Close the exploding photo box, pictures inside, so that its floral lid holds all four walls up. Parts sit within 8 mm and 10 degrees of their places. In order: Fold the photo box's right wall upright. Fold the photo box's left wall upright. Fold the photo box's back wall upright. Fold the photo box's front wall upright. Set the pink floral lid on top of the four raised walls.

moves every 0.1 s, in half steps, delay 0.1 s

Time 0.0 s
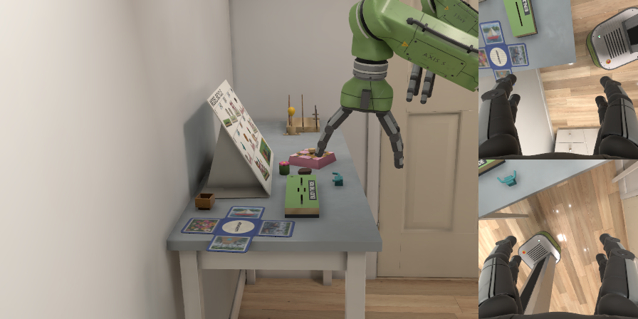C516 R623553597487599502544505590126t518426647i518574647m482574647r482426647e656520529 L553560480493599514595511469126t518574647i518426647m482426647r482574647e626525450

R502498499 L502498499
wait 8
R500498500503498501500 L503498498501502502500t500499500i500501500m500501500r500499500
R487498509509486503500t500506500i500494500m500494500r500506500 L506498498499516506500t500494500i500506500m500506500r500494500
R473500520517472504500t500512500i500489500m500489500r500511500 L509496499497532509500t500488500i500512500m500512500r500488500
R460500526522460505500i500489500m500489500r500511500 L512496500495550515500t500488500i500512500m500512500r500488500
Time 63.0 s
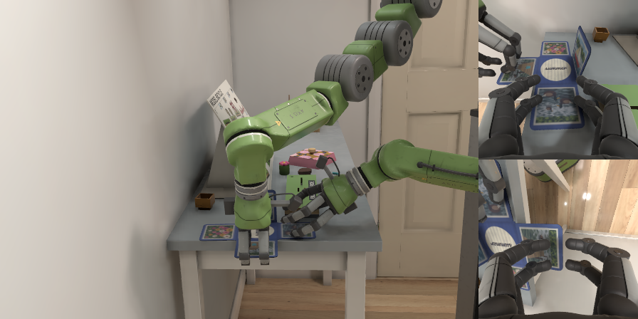C516 R501609474503597524493525403020t518482630i518518631m482518631r482482630e552527512 L522602503415551511512500599055t518536647i518464647m482465646r482535646e645570465

R499506503 Lm500499501
R501502506 Lr500507501
R501500511 L503510501m500499501
R501498513 Lm500498501r500507501
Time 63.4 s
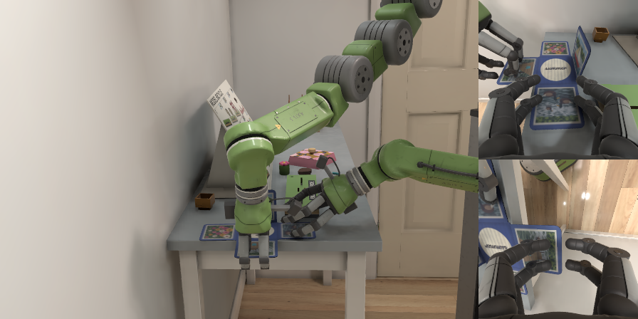C516 R500610475502597523493523403020t518482630i518518631m482518631r482482630e552528512 L522602503415551510512500599055t518536647i518464647m482465646r482535646e645570465

hold
R501500506
Lm500497501
hold
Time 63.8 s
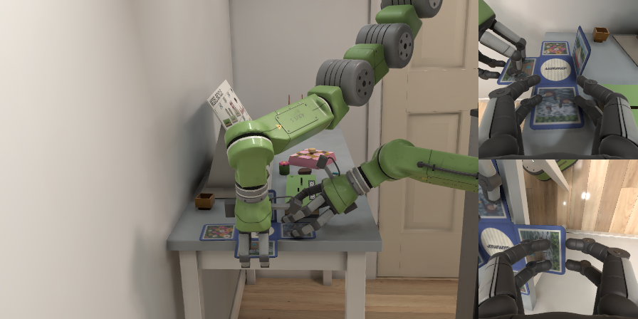C516 R501610476502597523493523403020t518482630i518518631m482518631r482482630e553530514 L522602503415551510512500599055t518536647i518464647m482465646r482536646e645570465

hold
Lr500507502
hold
Lm500496501
R500498504
Lr500507501
Lm500496500
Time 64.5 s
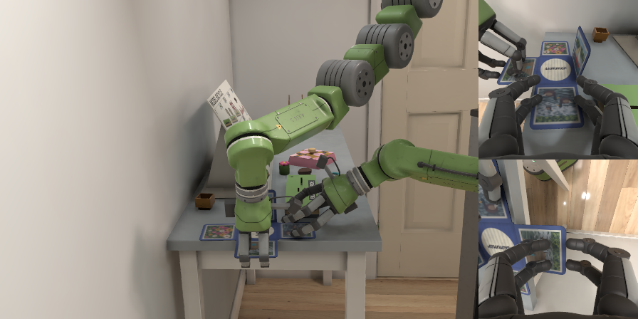C516 R501610476502597523492523403021t518482630i518518631m482519631r482482630e553530514 L522602503415551511512500599055t518536647i518464647m482465647r482536647e645570465

Rm500499500 Lr500506500
Lm500495500
R502496504
R502492504i500499500
R501490506
R501488506m500498499
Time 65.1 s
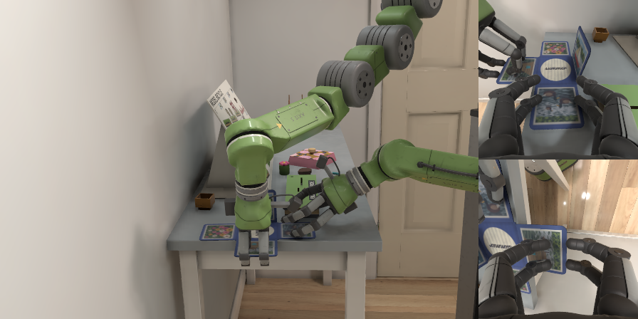C516 R501609476502597523493523403021t518482630i518519631m482519631r482482630e553531514 L522602503415551511512500599055t518536647i518464647m482465646r482536647e645570465

R500488504 Lm500495501
R501486506i500498499 Lm500494501
R502484508e504496505
R502482508
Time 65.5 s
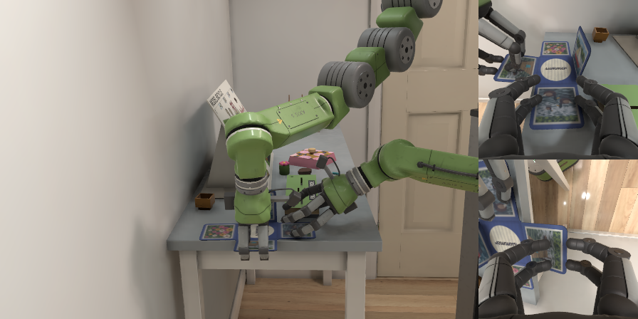C516 R501606477502597523493523403021t518482630i518519631m482519631r482482630e554531515 L522602503415551511512500599055t518536647i518464647m482465646r482537647e645570465

R502482508m500498499
R502484508
R502484510 Lr500504500
R502484510 Lm500494501
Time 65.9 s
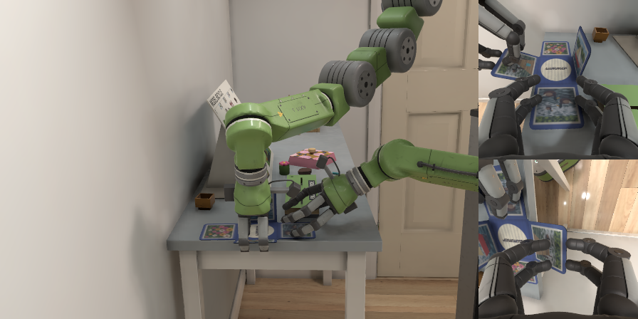C516 R501602478502597523493523403021t518482630i518518630m482518630r482482630e555531516 L522602503415551511512500599055t518536647i518464647m482465646r482537647e645569465

R501484511i500498500
R501484513m500498500 Lm500493501
R501484513 Lr500503501
R502486514
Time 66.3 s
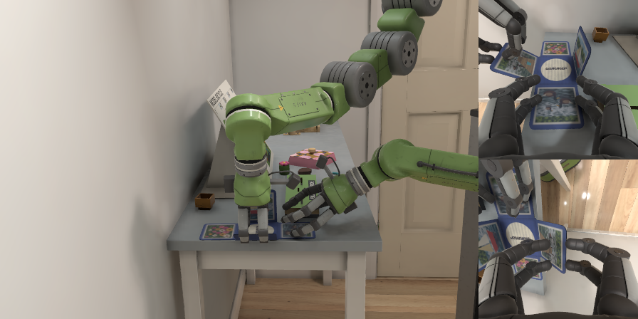C516 R501599480502597523492523403020t518482630i518518630m482518630r482482630e555532518 L522602503415551510512500599055t518536647i518464647m482465647r482537646e645569465

R502488514
R502488514503500501500
R502488514504500500500
R501488513506500499500
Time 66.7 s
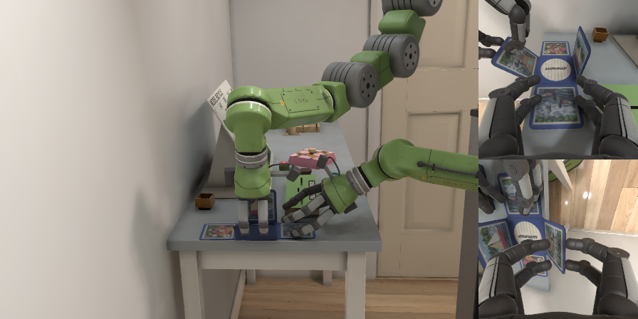C516 R501596483502597524492524403019t518482630i518517630m482517630r482482630e557532520 L522602504415551511512500599055t518536647i518464647m482464647r482537647e645569465

R500488513508500498500m500500501
R502490514508500498500 Lr500503501
R502490514506500499500 Lr500503500
R501490513507500501500i500501500m500501500
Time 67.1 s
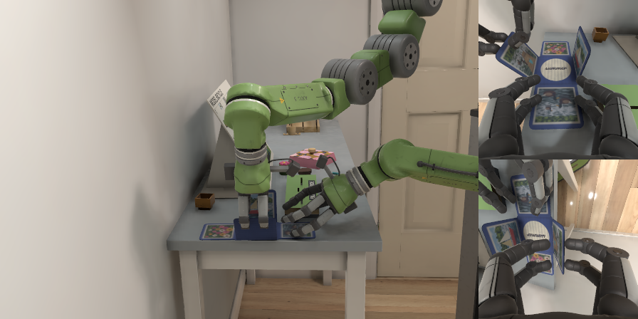C516 R501593486502596529493529405019t518482630i518517630m482517631r482482630e556531520 L522602504415551511512500599055t518536647i518464647m482464647r482537647e645569465

R501492513507500501500
R501492511506500499500e496484497 Lr500502500e500502500
R502496508
hold
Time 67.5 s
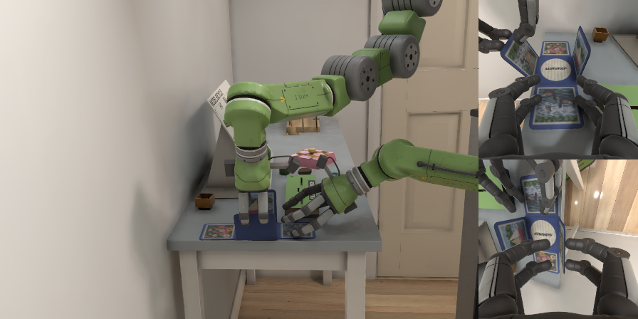C516 R501592488503594533493534406020t518482630i518518631m482518631r482482630e556529520 L522602504415551510512500599055t518536647i518464647m482464647r482537646e645569465

hold
R501498502 Lm500493500
Lr500502501
R500500504502500499500
R500500513506500499500 Lr500502501
R502500523511502499500
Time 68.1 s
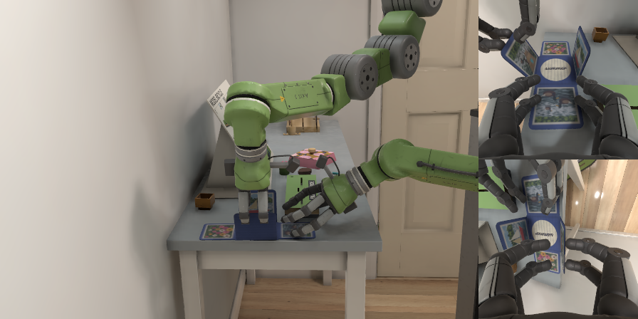C516 R501592489503594534493534406020t518482630i518518630m482518631r482482630e556528519 L522602504415551510512500599055t518536647i518464647m482463646r482536647e645569465

R505498533513502500500 Lm500495501
R503496539517500499500
R504500540519500498500 Lm500496501
R503500539520500500500
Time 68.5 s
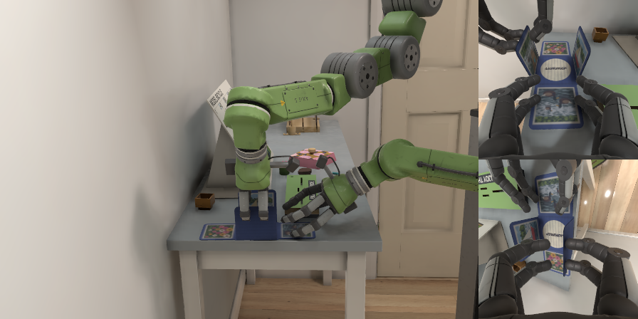C516 R502591495504590543492544410020t518482630i518518630m482518631r482482630e556527520 L522602504415551511512500599055t518536647i518464647m482462646r482536647e645569465

R504506538520500500500
R504508536519500498500 Lm500497501r500501500
R503516530517500499500e493508494
R502526523515500499500e495518494 Le500506500
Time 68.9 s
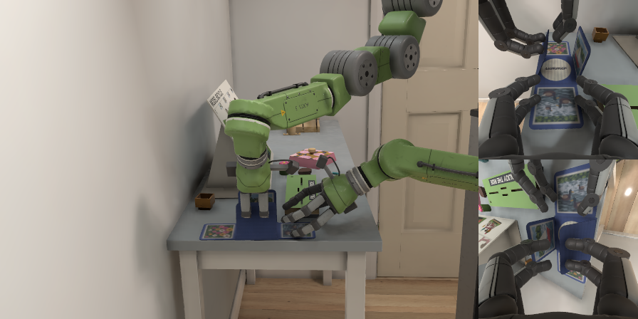C516 R503592504505583556493556417020t518482630i518518630m482518631r482482630e556526520 L522602504415551510512500599055t518536647i518464647m482463647r482536647e645569465

R502532519 Lm500497501
R500528509500500500500 Lm500498501
R503530496491500500500
R499526485483500501500
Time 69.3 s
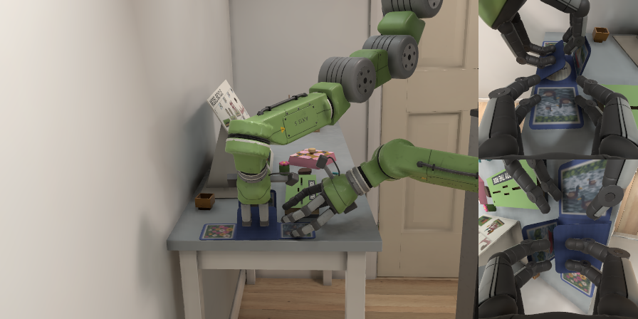C516 R503598508505579561493561421020t518482630i518518630m482518631r482482630e555530520 L522602504415551510512500599055t518536647i518464647m482463647r482537647e645570465

R499524485472500502500
R499522487464500504500 Lm500498501
R500520491461500503500 Lr500500501
R500516491460500504500 Lm500499501
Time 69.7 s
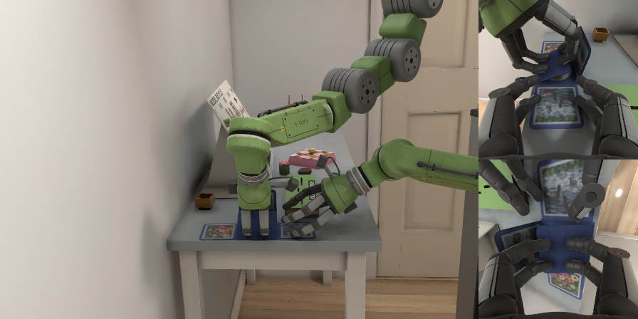C516 R503604504504589545492545411020t518482630i518518630m482518631r482482630e558537525 L522602503415551510512500599055t518536647i518464647m482463647r482537647e645570465

R499516489460500504500 Lm500499500r500499500
R499514489464500504500
R501510493475500503500
R501504497487500500500
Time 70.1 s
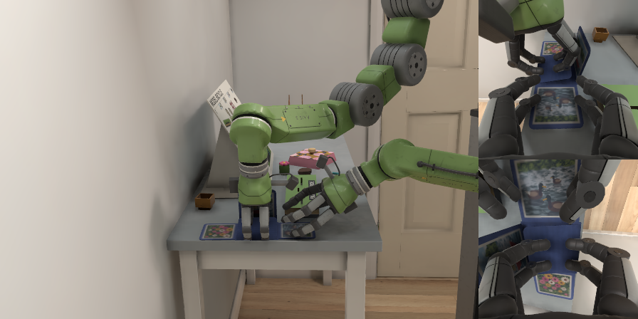C516 R502608501501598517491517402020t518482630i518518630m482518631r482482630e564547535 L522602504415551510512500599055t518536647i518464647m482463647r482536647e645570465

R500502500494500501500 Lm500500501
R498502501498500501500 Lm500501500
hold
Rt500500501r500500501
